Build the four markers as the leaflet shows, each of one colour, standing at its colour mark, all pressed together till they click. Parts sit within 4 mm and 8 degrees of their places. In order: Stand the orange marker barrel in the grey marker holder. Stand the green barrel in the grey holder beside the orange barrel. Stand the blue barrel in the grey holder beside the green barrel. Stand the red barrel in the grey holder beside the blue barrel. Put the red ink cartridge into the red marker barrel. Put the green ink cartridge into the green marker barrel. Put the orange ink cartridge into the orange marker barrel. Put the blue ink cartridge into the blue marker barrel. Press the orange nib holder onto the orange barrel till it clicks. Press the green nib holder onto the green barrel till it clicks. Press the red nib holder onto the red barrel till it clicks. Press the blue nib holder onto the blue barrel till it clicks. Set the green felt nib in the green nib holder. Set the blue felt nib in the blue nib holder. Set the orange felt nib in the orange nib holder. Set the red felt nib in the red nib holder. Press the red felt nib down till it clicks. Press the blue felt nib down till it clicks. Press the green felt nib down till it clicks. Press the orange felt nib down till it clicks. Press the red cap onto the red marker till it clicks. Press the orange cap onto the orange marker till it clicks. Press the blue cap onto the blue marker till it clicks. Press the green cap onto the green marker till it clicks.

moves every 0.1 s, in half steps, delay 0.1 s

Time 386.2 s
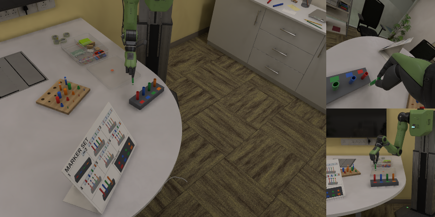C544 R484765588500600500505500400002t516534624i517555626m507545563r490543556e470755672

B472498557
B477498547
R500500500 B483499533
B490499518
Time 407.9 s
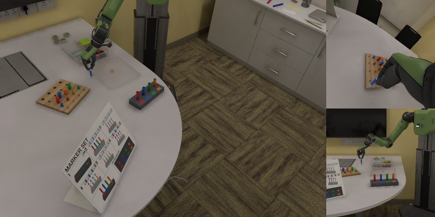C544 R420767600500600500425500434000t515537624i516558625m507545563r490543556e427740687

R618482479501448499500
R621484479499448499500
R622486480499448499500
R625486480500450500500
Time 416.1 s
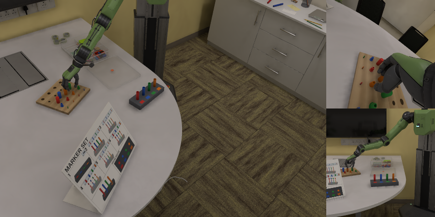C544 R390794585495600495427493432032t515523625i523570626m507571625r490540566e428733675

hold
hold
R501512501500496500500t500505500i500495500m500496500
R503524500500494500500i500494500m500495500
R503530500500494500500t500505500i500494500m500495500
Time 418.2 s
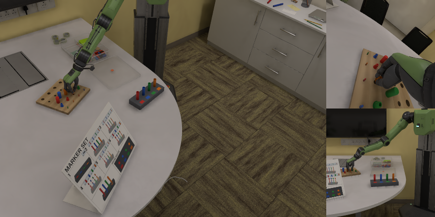C544 R390799584495600495430493429003t515536625i525553626m506556625r490540561e429734674

R596452510500486500500
R618466514500476500500
R630476513500470500500r500501498
R633478513501466499500
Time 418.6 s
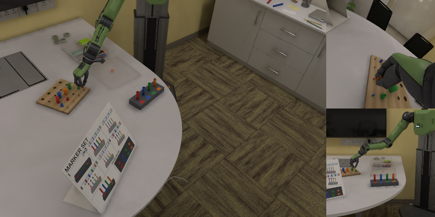C544 R409788587495600494437492423003t515536625i524552626m506556625r490540559e431741683

R634480515501464499500
R634482515500462500500r500501499
R635486513500460500500
R635486513500458500500
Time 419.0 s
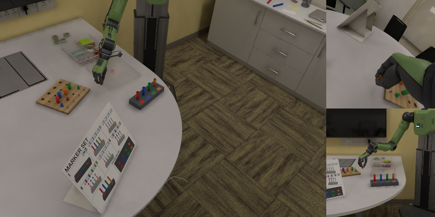C544 R437783590497600493460492409003t515536625i524552626m506556625r490542557e440748689

R635486513501460499500
R633486513501460499500
R621486511500462500500
R607488512500466500500
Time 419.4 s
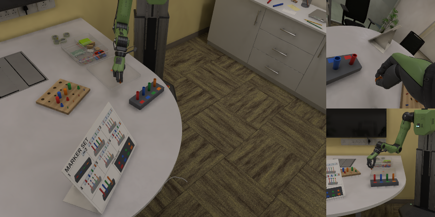C544 R465780593499600493489493401003t515536625i524552626m506556625r490542556e457753691

R586490509501474499500
R563494508501480499500
R536498505
R514500502
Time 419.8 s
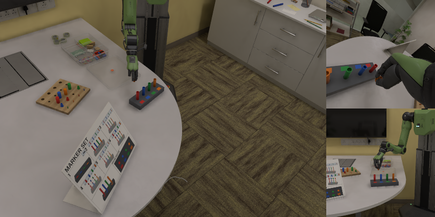C544 R484778595500600493510493401003t515536625i524552626m506556625r490542556e470753692

hold
hold
B499500501
B495500511
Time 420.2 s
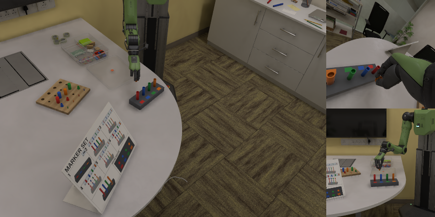C544 R486778596501600493511493401003t515536625i524552626m506556625r490542556e471753692

B487500528
B478499545
R502496504 B474499554
R502496504497498500500t503513496i497492497r500501499 B474499554
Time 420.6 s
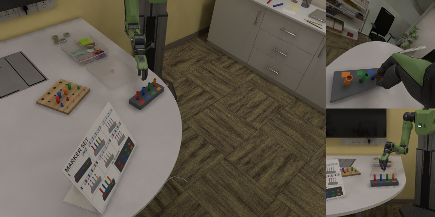C544 R499778601502600494521493402003t515536625i524552626m506556625r490542556e474753694

B478499545
R500502497500500500500 B485500530
R498502496
hold
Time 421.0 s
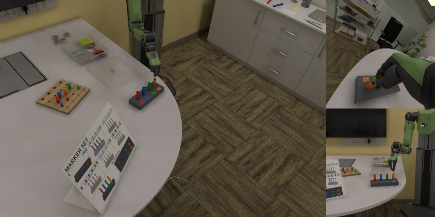C544 R515777609502600493533492406003t515536625i524553626m506556625r490543556e479754700

hold
hold
R500498503
hold
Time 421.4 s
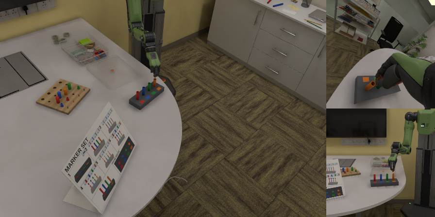C544 R514778609502600493533493406003t515536625i524553626m506556625r490543555e479753700

hold
hold
hold
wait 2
R501512501
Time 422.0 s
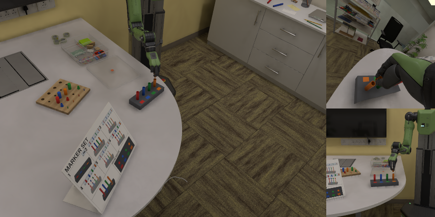C544 R514778609502600493533492406003t515536625i524553626m506556625r490543555e479754700

R502522504503500500500
R502520504
R501512501
R500512500
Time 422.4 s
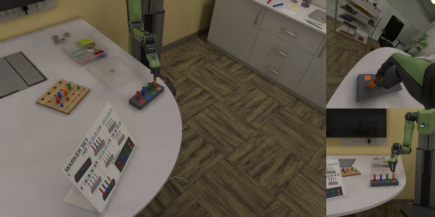C544 R514781609502600494533494406003t515536625i524553626m506556625r490543555e479754701

R501512499
R500514500
R499520501
R499528501
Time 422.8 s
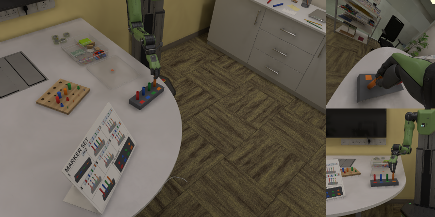C544 R515783609503600493533493406003t515536625i524553626m506555625r490543555e479754701

R497534503t502513496m500496499
R498538506
R498540506t501513496i499493498m500495499
hold
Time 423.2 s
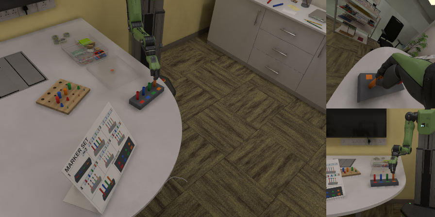C544 R515785609503600492532492406003t515536625i524553626m506555624r490543555e479754702

hold
R497524503
R499514501
R500506500
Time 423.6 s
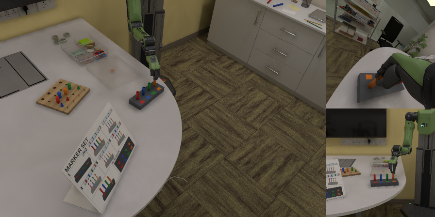C544 R514785609503600492533492406003t515536625i525552626m506555624r490543555e479754702

R501500501
R501500501
hold
hold
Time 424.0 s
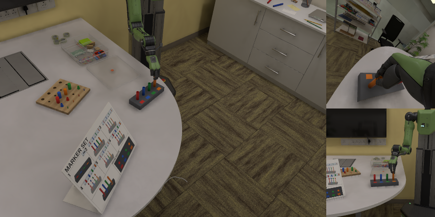C544 R514784609502600494533493406003t515536625i525552626m507556625r490543555e479754701

Rt501512496i497493497m499494497
R500500500t501506498i499497498m500497498
Rt501500500i501500500m501500500
R500498500t500499500i500501500m500502500
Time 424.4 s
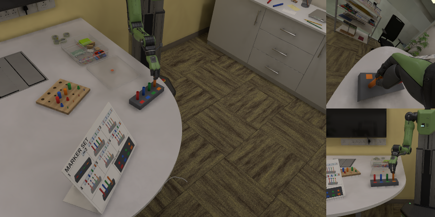C544 R514784609502600494533494406004t515536625i525553626m506556625r490543555e479754701

R500496500t500498500i500502500m500503500
R500486500t500497500i500503500m500504500
R500468500t500493499i500511499m500508500r500499502
R493450499500502500500t500490500i500516500m500510501r500498506
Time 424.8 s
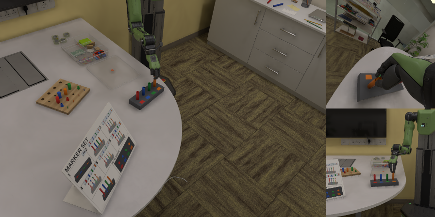C544 R514782610502600494533494406010t515533625i525556626m507560625r490543556e479754701

R476436497500508500500t500494499i499511499m500507500r500498508
R443448495501520501500t500498500i499505500r500498506
R404476490501534501500r500499504
R380498487500542500500r500500503
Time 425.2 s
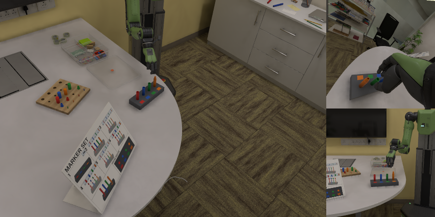C544 R505771609502600494522494403028t515526624i524568625m507568625r490540563e475753698

R373508489500544500500i500499500r500500502
R373512489500546500500
R373516489500546500500
R373516486499546501500
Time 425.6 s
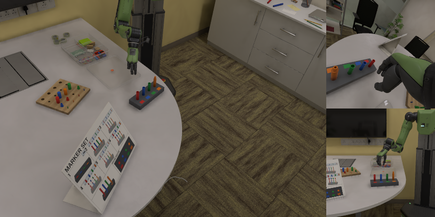C544 R478773606500600494488494401027t515526624i524568626m507568625r490540566e455752697

R373518486499546501500
R372520488501548501500
R373520489501548501500
R375520488499548501500
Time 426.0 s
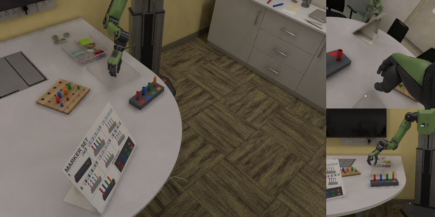C544 R451777603498600495454494411027t515526624i524568626m507568625r490540566e438746696

R373522489499548501500
R373524489499548501500
R375528488499546501500
R379530489499542501500
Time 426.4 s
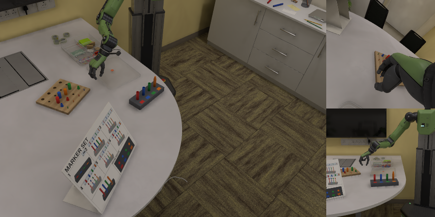C544 R424783600495600495425493434027t515526624i524568626m507568625r490540566e428739693

R388530491501536501500
R402532493501524501500
R423534496499512501500
R448532499
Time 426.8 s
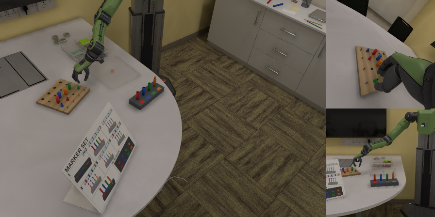C544 R401791598494600497412493453027t515526624i524568626m507568625r490540566e426734686

R473526500500496500500
R492520501500494500500
R499512501500494500500
hold
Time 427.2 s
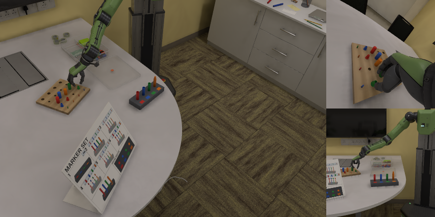C544 R395796598494600497413493451027t515526624i524568626m507568625r490540566e426733684

hold
R501500501
hold
hold
R501514501500494500500t500505500i500494500m500495500
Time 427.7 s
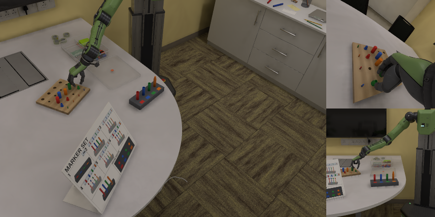C544 R395797598494600497413493450027t515526624i524568626m507568625r490540566e426733685

R501528501500488500500
R501530501500488500500t500505500i500494500m500495500
R501522499499490499500t500504500i500494500m500495500
R501514499t500504500i500494500m500495500
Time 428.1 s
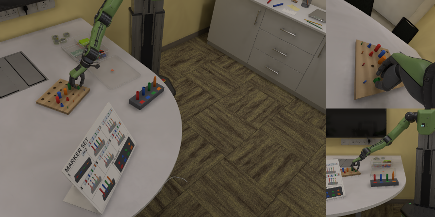C544 R396802598494600496417493444016t515531624i524561626m507563625r490540566e427734685

R500506500500498500500t500504500i500494500m500495500
R500500500500498500500t500504500i499494500m500495500
Rt500499500i499494500m500495500
R500500500i500498499m500495500
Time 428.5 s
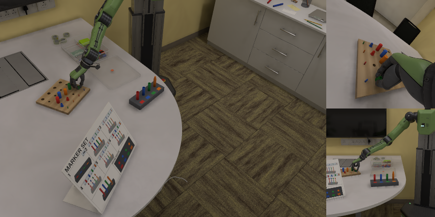C544 R396803598494600496419493442007t515534625i524555626m507557625r490540566e427734685

Rt500505499i500496499m499499500
Rt501511497i499496498m499499499r500500499
Rt501516495i499497498m499498498r500500497
R500496500500502500500t502516495i499497498m500496497
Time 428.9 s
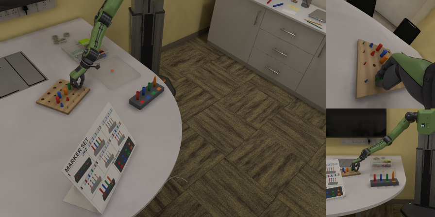C544 R396803598494600496419493442004t514534625i524551626m506555625r490540565e427734685

R499480501500508500500t502514496i499497498r500500497
R503460500500514500500t503513496i499496498r500500497
R526444501500514500500
R554434500500506500500r500500497
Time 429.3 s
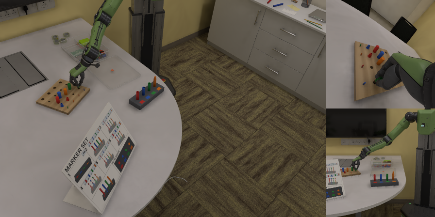C544 R397797598494600496415493448003t514535624i524551626m506555625r490540561e426734685

R585442501500488500500
R610454499500470500500i499497498r500501497
R623464500501460499500
R629470499501454499500
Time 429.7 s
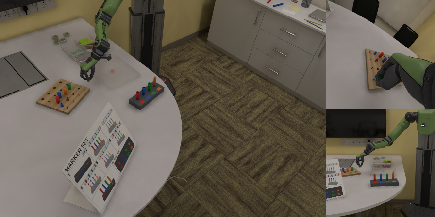C544 R416785598494600495422492438003t514535624i524551626m506555625r490541558e426736690

R630472498501452499500i499497498r500501499
R630474498500452500500
R632476499500450500500
R632478499500452500500i499497498r499501499
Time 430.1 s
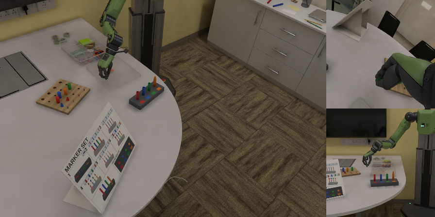C544 R444779598496600494449493414003t514535624i524551626m506555625r490542557e433742693

R632480499501454499500
R632482499501454499500
R632484499500456500500
R630488501499456499500
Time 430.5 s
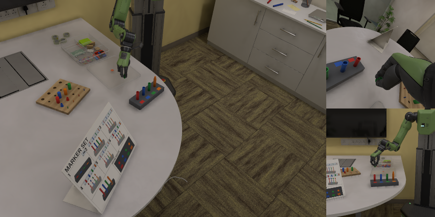C544 R472774598498600493482493402003t514535624i524551626m506555625r489543556e448748692

R626492502499458499500
R619496501500462500500
R599504500501468499500
R578512500501476499500
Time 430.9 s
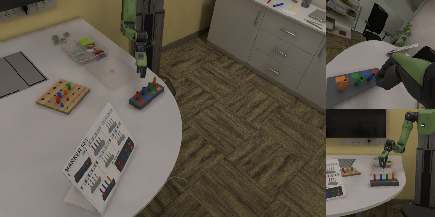C544 R498773598501600493512493401003t514535624i524551626m506555625r489543556e467750691

R547520501500486500500
R520524502499494499500
R506518502
R501508501
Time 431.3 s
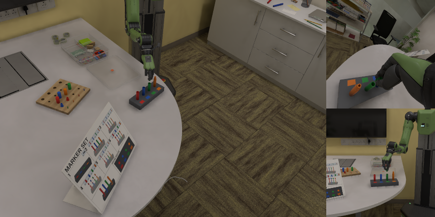C544 R506777598501600493521493403003t514535624i524551626m506555625r489543556e475750691

hold
R503502500
hold
R500500500500500500500
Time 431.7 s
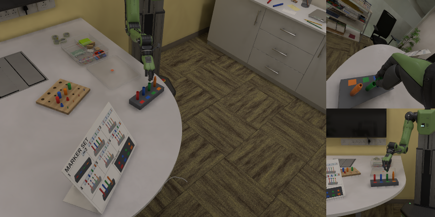C544 R507778598502600493521493403003t514535624i524551626m506555625r489543556e475751691

hold
Rt504513496i499497498m500496499
hold
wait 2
R497500500
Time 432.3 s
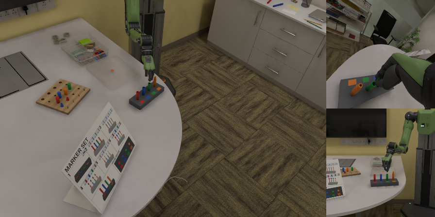C544 R506778598502600493521493403003t515534624i524551626m507555625r489543556e475751691

hold
hold
hold
R500512500
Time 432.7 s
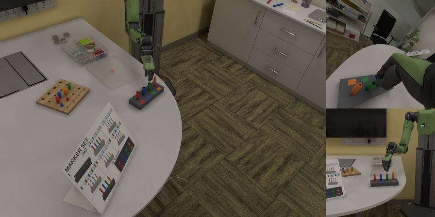C544 R506778598502600493521493402003t515534624i524551626m507555625r489543556e474751691

R497522500
R497522500500502500500
R499514499
R500510500
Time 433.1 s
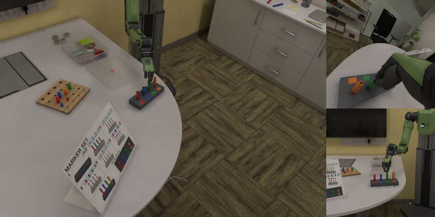C544 R506782598502600493520493402003t515534624i524551626m507555625r489543556e474751692

R501510501500500500500
R501514501
R500522503
R497530503
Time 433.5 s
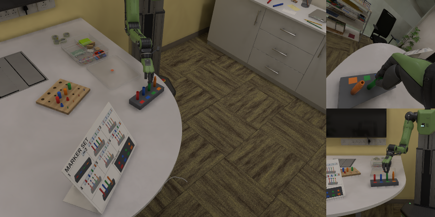C544 R506783598502600492520492402003t515534624i524551626m506555625r489543556e474751692

R496538504
R496540504
R498540506t501513496i498496497m499496498
R498538506
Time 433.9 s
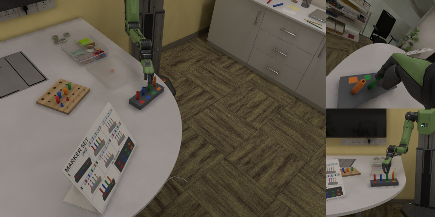C544 R506785598503600491520490403003t515534624i524550626m506555624r489543556e474751693

R498536506
R499526504
R497516503
R499508501
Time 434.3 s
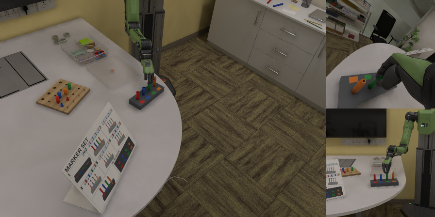C544 R506785598503600491520491403003t515535624i523552625m506556623r489543556e474751693

R500502500
R501500501
hold
hold
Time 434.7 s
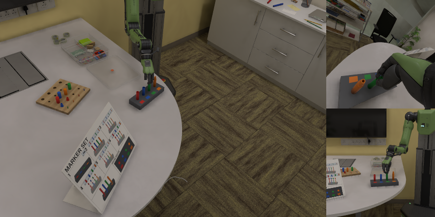C544 R506785598502600493520493402003t515536624i523553625m506556624r489543556e474751693

hold
R500502500
Rt501508498i499495499m500496499
R500500500t500503499i500498499m500498499
Rt500499500i500501500m500501500
R500498500t500498500i500502500m500502500
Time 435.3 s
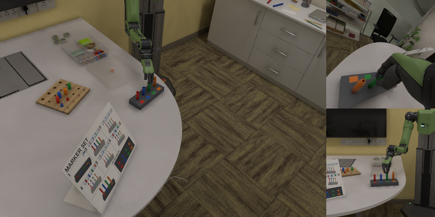C544 R506785598502600493520493402004t515535624i524553625m506556625r489543556e474751693

R500494500t500497500i500503500m500504500
R500478500t500496500i500504500m500504500
R499460499500502500500t500489500i500515500m500512501r500498504
R486444501500506500500t500491500r501497506
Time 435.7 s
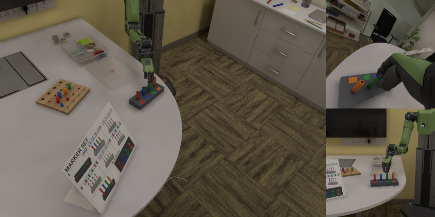C544 R506781598502600493520493402013t515531624i524557625m506561625r489543556e474751693

R465438504500512500500r501497507
R428462506500524500500m501502500r500499506
R393494509500534500500m501501500
R377512512500540500500r500501502
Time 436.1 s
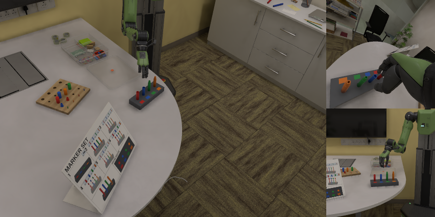C544 R494772599501600493507492401031t514523624i524570626m506570626r490540564e468751691

R375516512500542500500
R376520510501542501500r500500501
R376522510501542501500
R374522509500544500500
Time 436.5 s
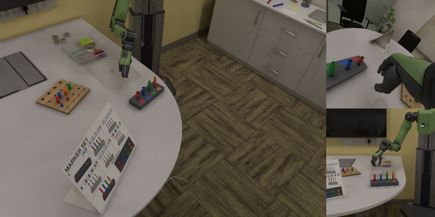C544 R467776602499600493475493403032t514523624i524570626m507570626r490540566e448749695

R374524509500546500500
R375524512501548501500
R377524512501550501500
R380522512500550500500
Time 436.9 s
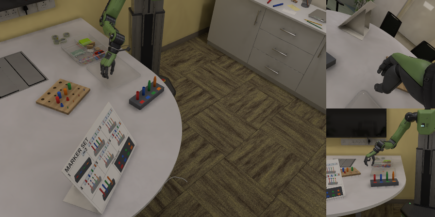C544 R440781604497600494443493418032t514523624i524570626m507570626r490540566e432744697

R382522510499552501500
R386522511501552501500
R393520509501550501500
R399518509499548501500
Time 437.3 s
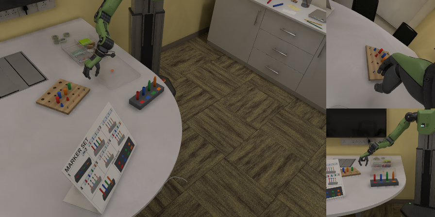C544 R415787606495600496416494446032t514523624i524570626m507570626r490540566e424738695

R409518510499544501500
R425514509501536501500
R444510509501526501500
R469504505499514501500
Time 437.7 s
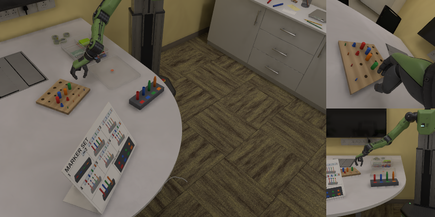C544 R397791607494600498404493474032t514523624i524570626m507570626r490540566e423734690

hold
hold
R500498503
hold
